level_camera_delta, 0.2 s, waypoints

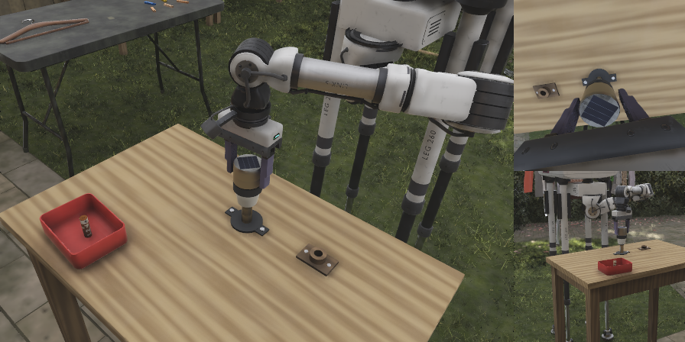R 2 508 658, -1 100 0, -81 0 58, 67. Base. Camera 637, 2 61 79, 100 -4 0

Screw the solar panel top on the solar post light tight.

R501499500500501500460 B500500500
